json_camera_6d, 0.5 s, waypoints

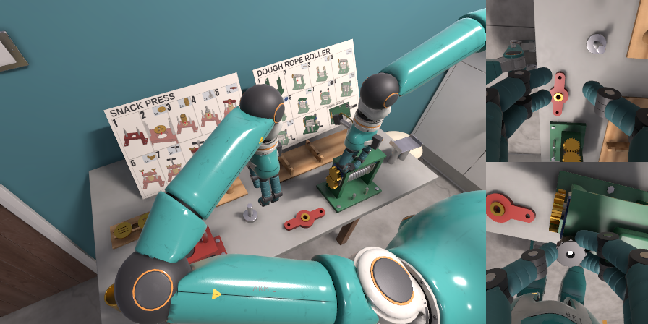R 286 10 717, 4 66 75, 77 -50 40, 15, tips 0 -16 145, 12 15 146, -12 18 147. L 43 65 610, 5 66 75, -41 -67 62, 28, tips 0 23 145, 12 -22 147, -12 -22 147. Base. Camera 726, -5 -65 -75
{"right": {"position": [0.286, 0.010, 0.717], "rotation": [-0.639, -0.566, 0.521, 0.769, -0.500, 0.399], "gripper": 0.015, "thumb": [0.000, -0.016, 0.145], "index": [0.012, 0.015, 0.146], "middle": [-0.012, 0.018, 0.147]}, "left": {"position": [0.043, 0.065, 0.610], "rotation": [-0.909, 0.340, -0.241, -0.413, -0.666, 0.621], "gripper": 0.028, "thumb": [0.000, 0.023, 0.145], "index": [0.012, -0.022, 0.147], "middle": [-0.012, -0.022, 0.147]}, "base": [0.000, 0.000, 0.000]}

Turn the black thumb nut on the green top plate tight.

{"right": {"position": [0.287, 0.010, 0.716], "rotation": [-0.827, -0.403, 0.391, 0.561, -0.636, 0.530], "gripper": 0.024, "thumb": [0.000, -0.021, 0.145], "index": [0.012, 0.020, 0.146], "middle": [-0.012, 0.023, 0.147]}, "left": {"position": [0.043, 0.065, 0.610], "rotation": [-0.909, 0.340, -0.241, -0.414, -0.666, 0.621], "gripper": 0.028, "thumb": [0.000, 0.024, 0.145], "index": [0.012, -0.022, 0.147], "middle": [-0.012, -0.022, 0.147]}, "base": [0.000, 0.000, 0.000]}
